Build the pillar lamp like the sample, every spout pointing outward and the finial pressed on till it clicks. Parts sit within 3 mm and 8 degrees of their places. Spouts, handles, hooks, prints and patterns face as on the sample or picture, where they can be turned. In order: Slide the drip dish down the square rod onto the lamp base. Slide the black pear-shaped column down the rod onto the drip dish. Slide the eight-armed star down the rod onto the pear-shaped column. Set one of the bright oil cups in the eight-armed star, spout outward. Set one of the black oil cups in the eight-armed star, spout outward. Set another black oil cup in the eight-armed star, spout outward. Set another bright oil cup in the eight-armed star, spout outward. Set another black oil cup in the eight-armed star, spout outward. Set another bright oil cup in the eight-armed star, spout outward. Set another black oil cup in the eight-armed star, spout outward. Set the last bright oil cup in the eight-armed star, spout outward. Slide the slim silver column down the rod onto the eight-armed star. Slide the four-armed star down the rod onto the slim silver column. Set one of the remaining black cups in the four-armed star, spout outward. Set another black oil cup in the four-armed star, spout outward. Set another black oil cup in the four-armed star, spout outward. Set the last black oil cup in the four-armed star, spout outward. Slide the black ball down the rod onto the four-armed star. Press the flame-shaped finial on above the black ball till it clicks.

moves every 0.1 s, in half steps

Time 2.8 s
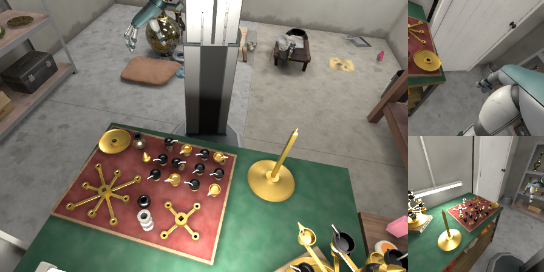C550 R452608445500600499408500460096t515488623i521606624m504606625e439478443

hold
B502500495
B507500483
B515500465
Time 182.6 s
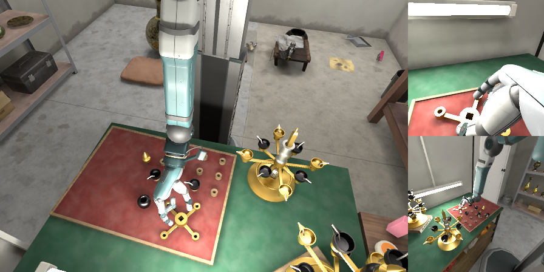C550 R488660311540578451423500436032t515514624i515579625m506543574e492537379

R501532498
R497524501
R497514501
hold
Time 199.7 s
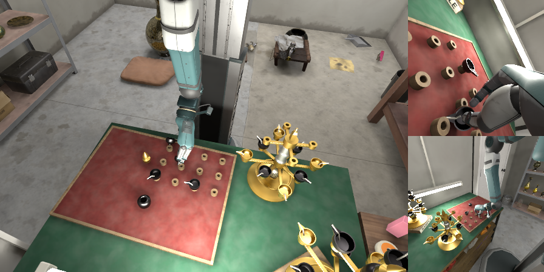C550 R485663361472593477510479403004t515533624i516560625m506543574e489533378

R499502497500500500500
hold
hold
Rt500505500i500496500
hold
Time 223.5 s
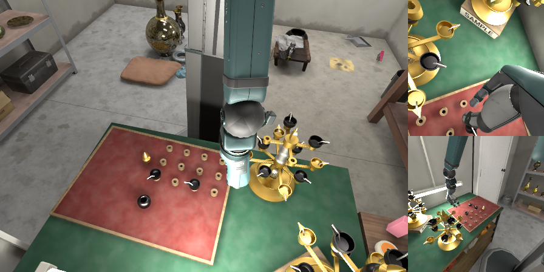C550 R519633332483580558523560424005t515532624i515561626m507544574e513499371

R412592499500478500500
R422586500500482500500
R443570501498486499500
R466550502498492499500
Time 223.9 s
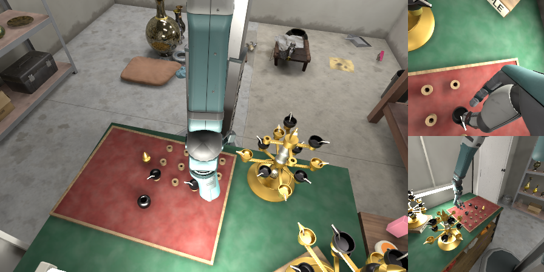C550 R502650332475579556533561428005t515532624i515561626m507544574e504518372

R485530501498496499500
R496514501
hold
hold
hold
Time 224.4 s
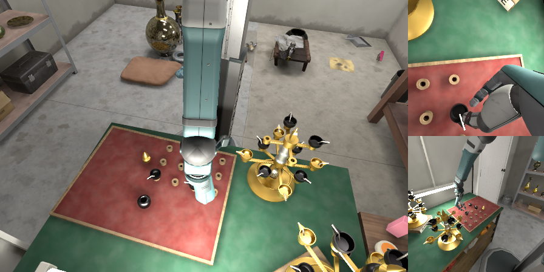C550 R500654332474580555534560428005t515532624i515561626m507544574e502522373

R500512500
R499528502
R499538504
R499538504
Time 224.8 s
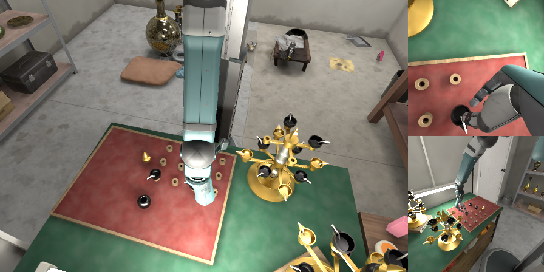C550 R500659332474580555534560428005t515532624i515561626m507544574e502528375

R498534506
R496528505
R497518501
hold
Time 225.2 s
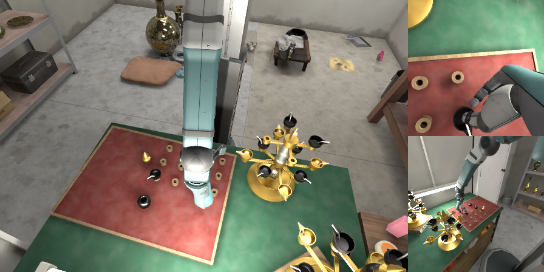C550 R500664333474580555534560428005t515532624i515561626m507544574e502535378

hold
R500498500
hold
hold
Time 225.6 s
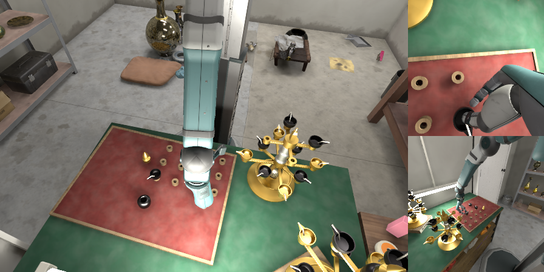C550 R500664333474580555534560428005t515532624i515561626m507544574e502535378

Rt500505500i501494500
hold
Rt500505500i501493500
Rt500505500i501493499
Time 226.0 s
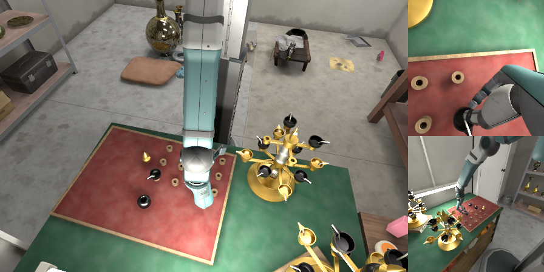C550 R500664333474580555534560428000t515537625i516556626m507544574e502535378

Rt500501499i500495499
Rt500503498i500496498m500500499
Rm500500497
hold
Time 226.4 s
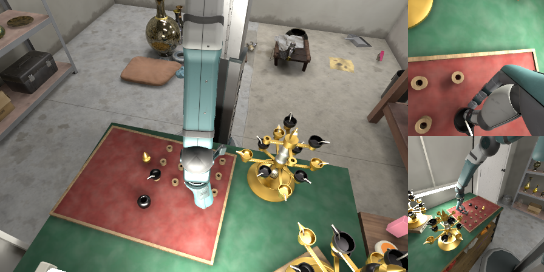C550 R500664333474580555534560428000t515537624i516554625m507544572e502535378

R500498500m500500497
R501488498
R501476496
R501456496
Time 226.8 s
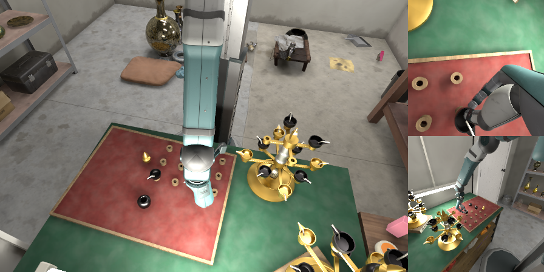C550 R500661332474580554534560428000t515538624i516554625m507544570e502532376

R501442496
R501442496
R503456499
R501476498
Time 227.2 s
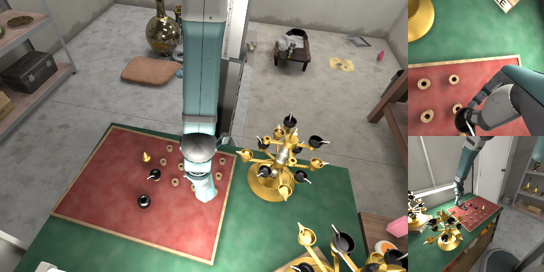C550 R500651332474580554534560427000t515538623i516554625m507544570e502519372

R501490498
hold
hold
R504490501
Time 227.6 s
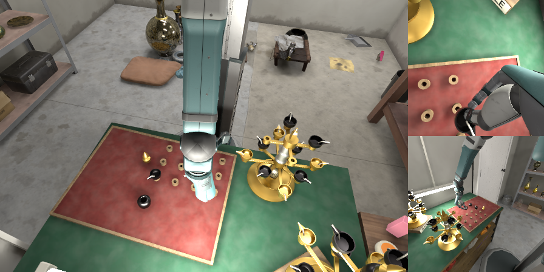C550 R500651332474580555534560428000t515538623i516554625m507544570e502518372

R511476504
R530458505500502500500
R548444509500504500500
R563428512500506500500
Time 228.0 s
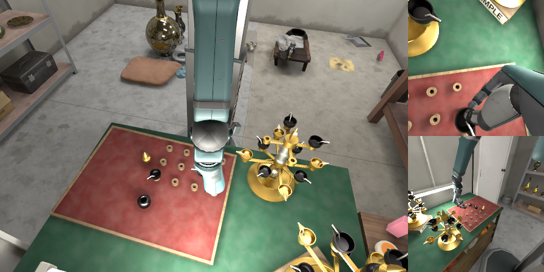C550 R506643333475580555533560427000t515538623i516554625m507544570e506509371

R574420513502508501500
R581416517502508501500
R582416520502508501500
R586418521500508500500
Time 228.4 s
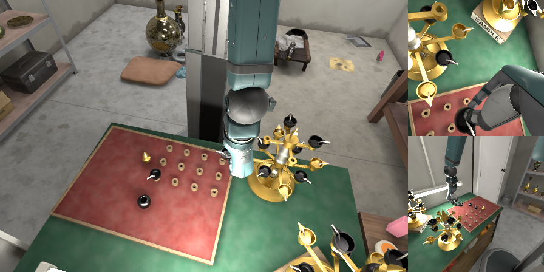C550 R524624337478580556529560425000t515538623i516554625m507544570e516491372

R585422523502508501500
R589426524502508501500
R588436526502508501500
R582458526500508500500
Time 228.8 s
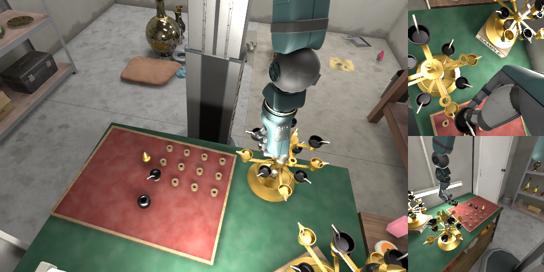C550 R542610342482580557525560424000t515538623i516554625m507544570e527477377

R566484523500506500500
R539506515
R513520504502502501500
R500518500
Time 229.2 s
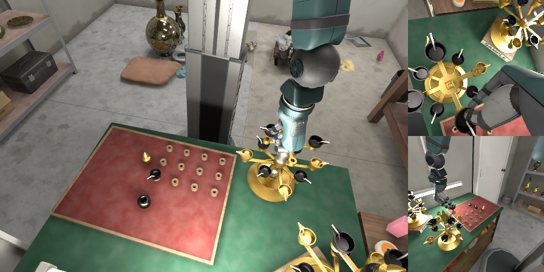C550 R549612344483580558523560424000t515538623i516554625m507544570e533477379

hold
hold
hold
R498506499500502500500t501502500m500500499
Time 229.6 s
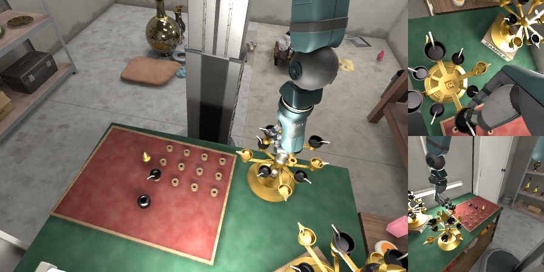C550 R549612345483580558522560424000t515538623i516554625m507544570e533478378

R496510499500504500500
R496514499
R498514499
R500514500500496500500
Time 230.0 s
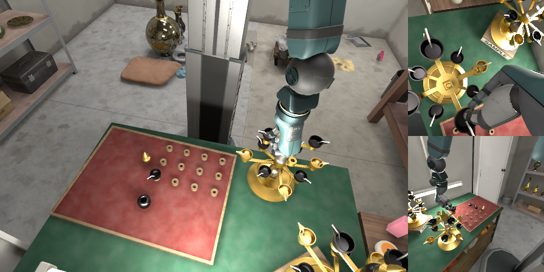C550 R549615344484580558521561423000t515537624i516554625m507544569e533480378

R501512498500494500500
hold
R501502498
hold
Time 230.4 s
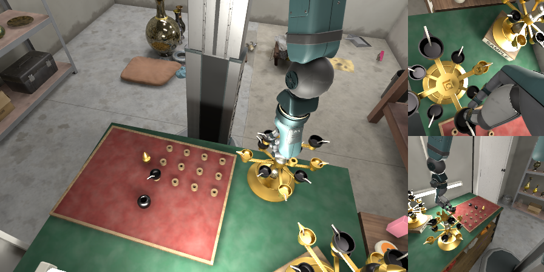C550 R549617344482580558523561424000t515537624i516554625m507544569e533481377

hold
Ri500498500
Rt500501500i500499500
Rt500499500i500501500
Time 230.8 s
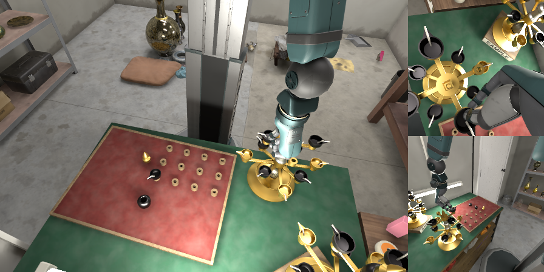C550 R549617344482580558523560424000t515537624i516554626m507544569e533482377

Rt500497500i500503500
Rt500496500i499504500
hold
Rt500498500
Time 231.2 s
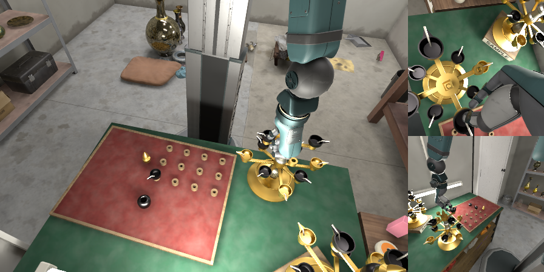C550 R549617344482580558523560424003t515533624i516558626m507544569e533482377

Rt500499500i500503500m500500501
Rm500500502
hold
R500498500m500500502
R500486500m499500502
R497472501m499500502
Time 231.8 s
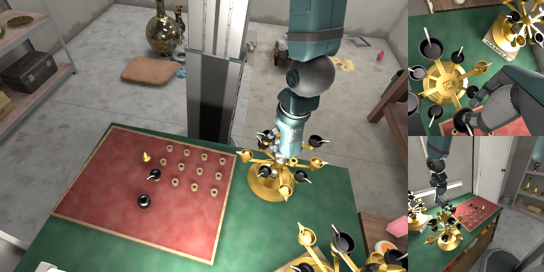C550 R549616344482580558523561424004t515533624i516560626m507544572e533481378

R490454499500498500500m500500502
R474450496500494500500
R438468491500488500500m500500501
R403498488500482500500
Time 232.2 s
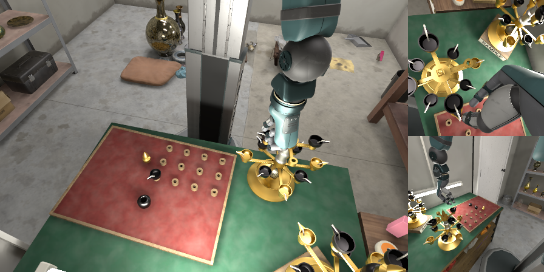C550 R541607343479580557527560425005t515533624i516561626m506544574e529473378

R385528486500478500500
R382548490500478500500
R387560491500478500500
R391564494500480500500
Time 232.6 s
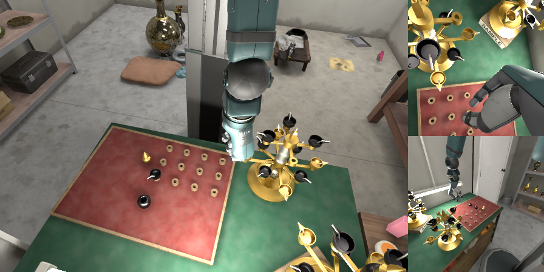C550 R517617340471580553539560430005t515533624i516561626m506544574e515479374

R392568497500480500500
R391570499500480500500
R395572500498480499500
R396574503498480499500
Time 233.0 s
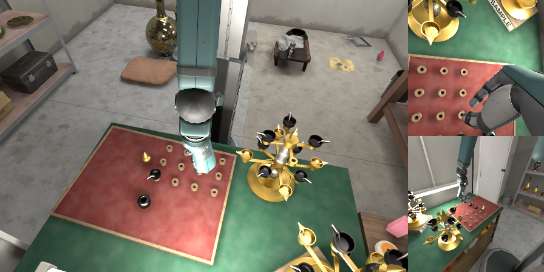C550 R494632340464580548548560436005t515533624i516561626m506544574e501492371

R400576506500482500500
R403578507500482500500
R413576508498484499500
R429568507498486499500
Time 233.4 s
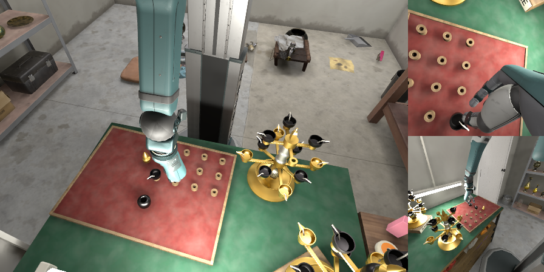C550 R475648341459580544555560443005t515533624i516561626m506544574e488509372

R453552504498490499500
R474536502
R491518501
hold
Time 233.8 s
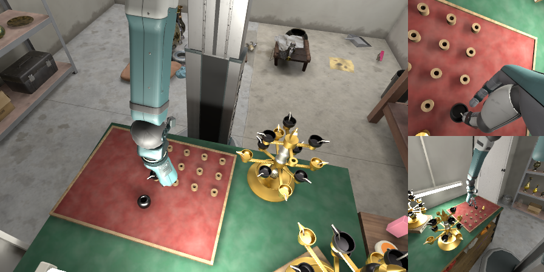C550 R470654341457580542557560444005t515533624i516561626m506544574e484518375

hold
hold
R500500500500498500500
R500502500
R500514500500500500500
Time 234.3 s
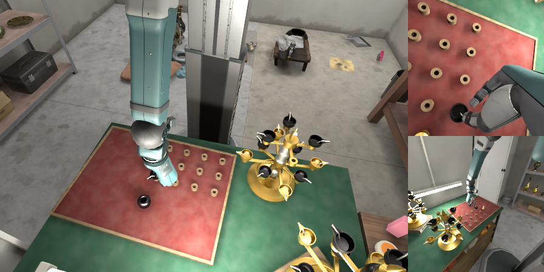C550 R470654341457580542558560445005t515533624i516561626m506544574e484518375

R500526500
R499536504
R497538503
R496536505
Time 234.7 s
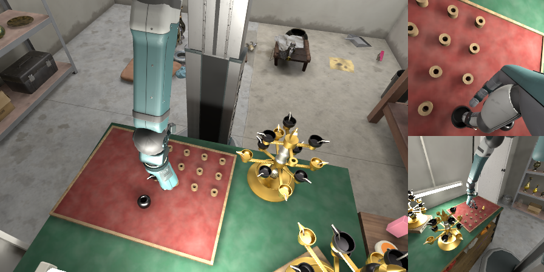C550 R470662342457580542557560445005t515533624i516561626m506544574e485525376

R497528503
R499516502
R500506500
hold
hold
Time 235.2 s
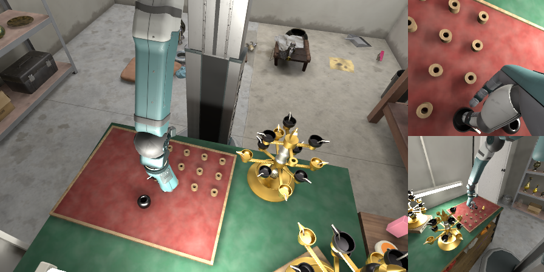C550 R470665342457580542557560444005t515533624i516561626m506544574e485530378

Rt500505500i500494500
hold
Ri501494500
Rt500504500i501494499
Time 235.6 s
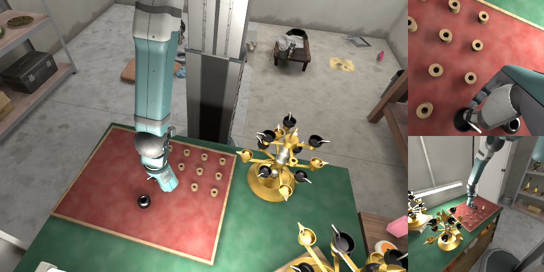C550 R470665342457580542557560444000t515537624i516555626m506544574e485530378

Rt500501500i500497499
Rt500503499i500496499m500500498
Rt500504499i500496499m500500497
Ri501495499m500500497
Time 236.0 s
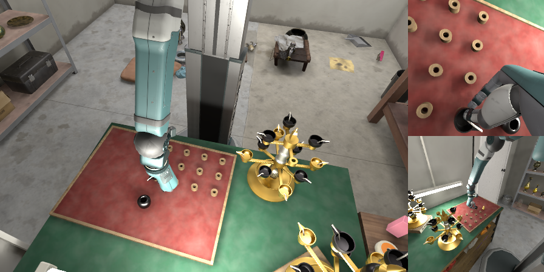C550 R470665342457580542557560444000t515537624i516554626m506544572e485530378

R500498500m500500497
R500490500
R501476498
R501456496
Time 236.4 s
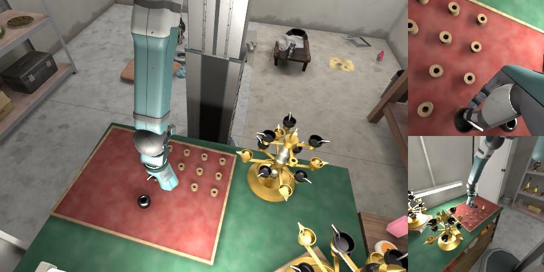C550 R470661342457580542557560444000t515538625i517554626m506544569e485527377

R504440495
R503442497
R503456499
R500476500
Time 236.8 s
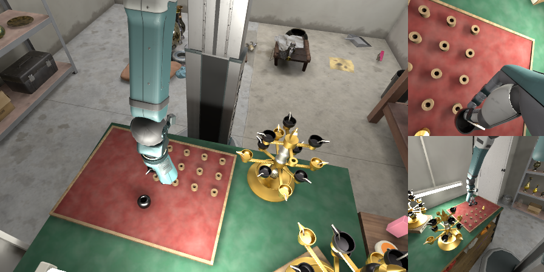C550 R470651341457580542557560444000t515538625i517553626m506544569e484515374

hold
hold
Rt501504499
hold
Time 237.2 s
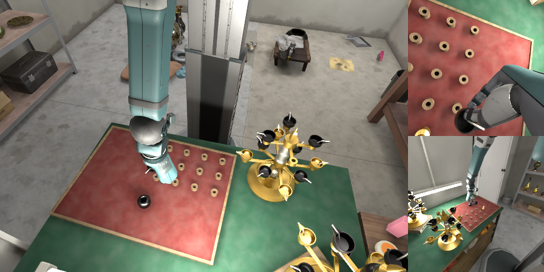C550 R470651341457580542557560444000t515538625i517554626m506544569e484514374

hold
R509488499500498500500
R523474495500496500500
R548456488500492500500
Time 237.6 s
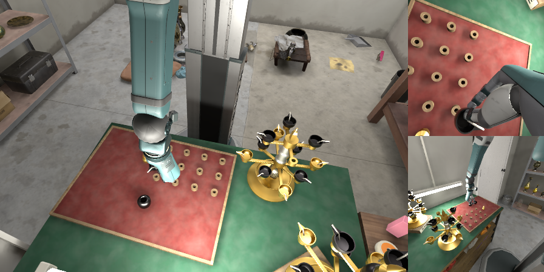C550 R473647341456580541558560446000t515538625i517554626m506544569e486512373

R573444481500490500500
R593434477500486500500
R608430478500484500500
R614432480502482501500
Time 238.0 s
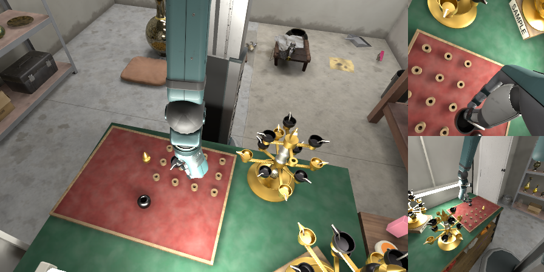C550 R493634336452580536564560452000t515538625i517554626m506544569e498499371

R617434481502482501500
R619436481500482500500t502503499
R621440484500482500500
R623442484500482500500
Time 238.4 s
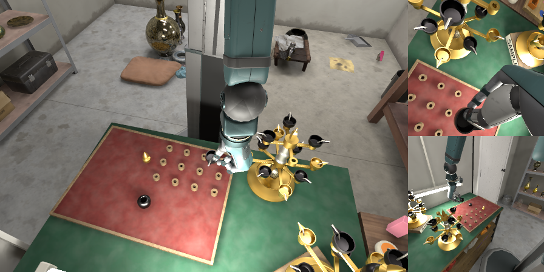C550 R517622332448580529570560461000t516538624i517553626m506544569e514489372

R624446487502482501500
R624448491502484501500
R626452494500484500500
R629458497500484500500
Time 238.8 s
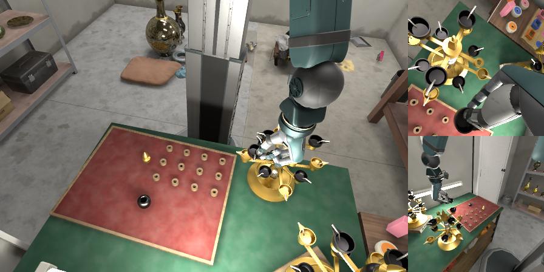C550 R543611331444580523574560470000t516538624i517553626m506544569e530483376

R627468496500486500500
R618484500500488500500
R600500502500488500500
R560520502
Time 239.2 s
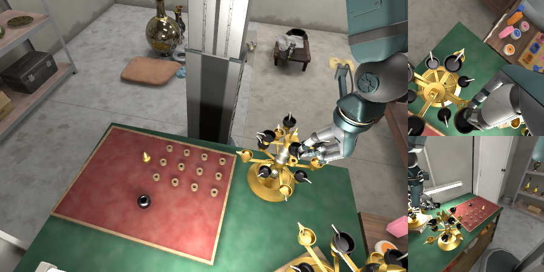C550 R564608331442580519576561476000t516538624i517553626m506544569e543487380

R523528499
R500522500
R498508499
hold
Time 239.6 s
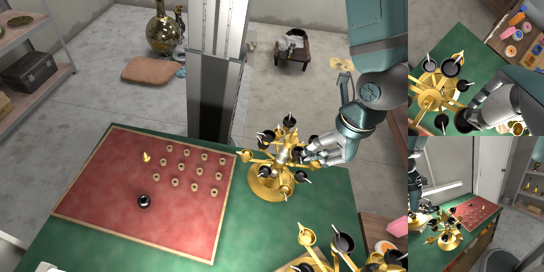C550 R567612330442580518576560477000t516538624i517553626m506544569e544492380

hold
hold
R497504501500492500500
R499510502500488500500
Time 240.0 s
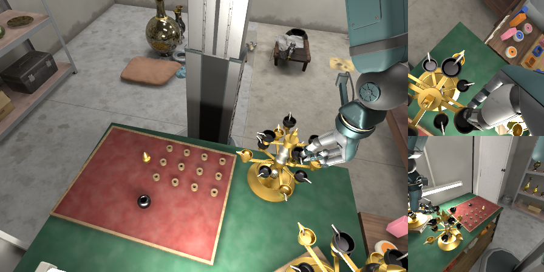C550 R566613330442580516577560479000t516538624i517553626m506544569e544492381

R499514502500490500500
R499514502
R497514501
R498514499500502500500
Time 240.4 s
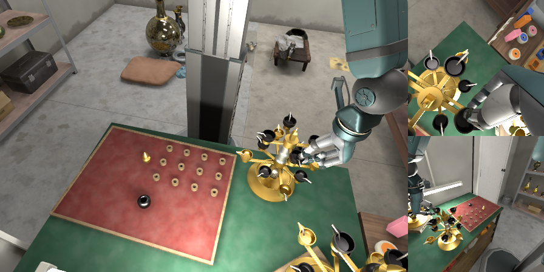C550 R566616331441580515577560481000t516538624i517553626m506544569e545494380

hold
hold
hold
Rt500502499i500499499
Rt500501500i500499500
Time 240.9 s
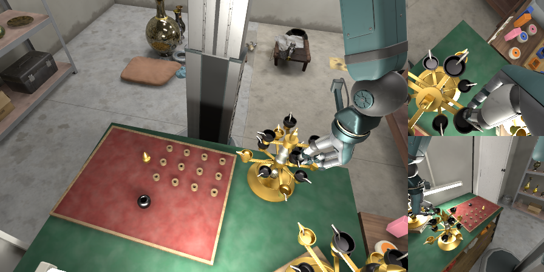C550 R566617330442580515577560481000t516537624i517553626m506544569e545495380

Rt500498500i500502500
Rt500495500i500504500
Rt500493500i499508499m500500501
Rt500494500i499510499m500500503
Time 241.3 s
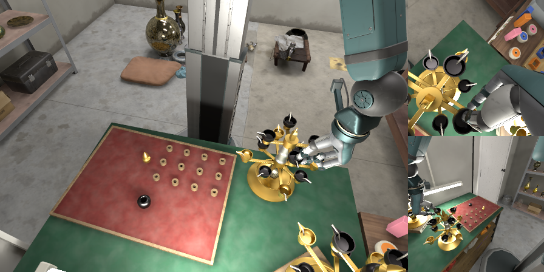C550 R566617330441580515577560481002t516533625i516555627m506544570e545495380

Rt499497500i499507499m500500504
Rt499501500i499503500m500500502
R498496499m500500502
R498490499t500502500i500499500
